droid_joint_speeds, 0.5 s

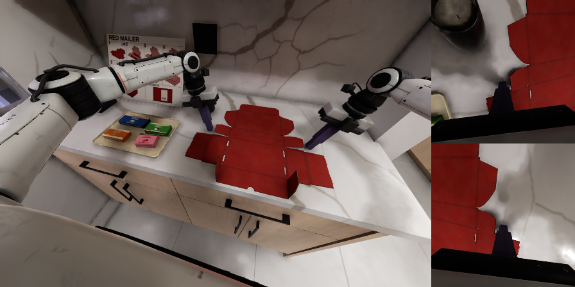R joints 88 35 -89 60 102 -83 24, 593 -223 937, -1 25 -97, 1 -97 -25, 0. L joints 87 32 -88 65 100 -82 34, 585 174 937, 0 -25 -97, 2 -97 25, 0. Torso joints 378. Base. Head 16 48. Camera 146 22 1346, 65 19 -74, 28 -96 0

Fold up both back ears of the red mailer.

[0.00, -0.06, 0.02, -0.04, 0.03, 0.00, 0.00, 1.00, 0.03, -0.05, -0.05, -0.04, 0.07, 0.04, 0.00, 1.00, -0.002, 0.000, 0.000, 0.000, 0.00, 0.00]
